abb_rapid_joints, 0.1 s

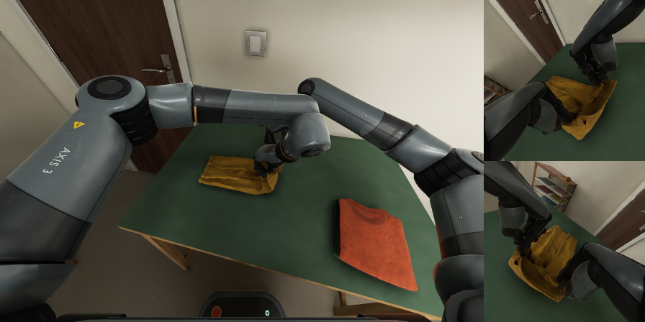R joints 65 56 -51 90 106 -78 -34, 592 -130 118, -14 -7 -99, 16 98 -9, 0, tips 14 41 121, 23 47 124, 6 56 123, -13 48 121. L joints 101 23 -83 85 -104 99 -44, 484 -95 118, 3 -15 -99, -61 -78 10, 0, tips 12 -50 120, 23 -45 123, 6 -65 123, -13 -52 121. Torso joints 527. Base. Head 0 46. Camera 131 0 523, 70 0 -72, 0 -100 0
T_ROB_R: MoveAbsJ [65.0,55.5,-51.0,89.8,106.2,-77.7,-34.5], vmax, fine, tool0;
T_ROB_R: g_MoveTo 0.0;
T_ROB_R: Set_thumb [14.0,41.1,120.9];
T_ROB_R: Set_index [23.5,47.2,123.9];
T_ROB_R: Set_middle [5.6,56.1,122.6];
T_ROB_R: Set_ring [-12.6,47.8,120.9];
T_ROB_L: MoveAbsJ [100.9,22.6,-83.1,85.3,-104.0,99.5,-44.4], vmax, fine, tool0;
T_ROB_L: g_MoveTo 0.0;
T_ROB_L: Set_thumb [12.3,-49.9,120.0];
T_ROB_L: Set_index [23.3,-44.8,123.0];
T_ROB_L: Set_middle [5.6,-64.5,123.3];
T_ROB_L: Set_ring [-13.0,-51.7,120.9];
Set_torso [527.0];
Set_base [0.0,0.0,0.0];
Set_head [0.0,45.8];

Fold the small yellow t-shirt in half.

T_ROB_R: MoveAbsJ [65.3,55.3,-51.1,89.8,106.0,-77.7,-34.1], vmax, fine, tool0;
T_ROB_R: Set_thumb [20.0,61.8,111.5];
T_ROB_R: Set_index [22.6,31.6,116.5];
T_ROB_R: Set_middle [5.6,52.7,120.7];
T_ROB_R: Set_ring [-12.9,48.0,120.8];
T_ROB_L: MoveAbsJ [100.9,23.0,-83.1,85.6,-103.9,99.5,-44.4], vmax, fine, tool0;
T_ROB_L: Set_thumb [20.3,-68.7,110.2];
T_ROB_L: Set_index [21.8,-31.3,116.2];
T_ROB_L: Set_middle [5.6,-61.2,121.8];
T_ROB_L: Set_ring [-13.1,-51.6,120.9];
Set_head [-0.1,45.8];
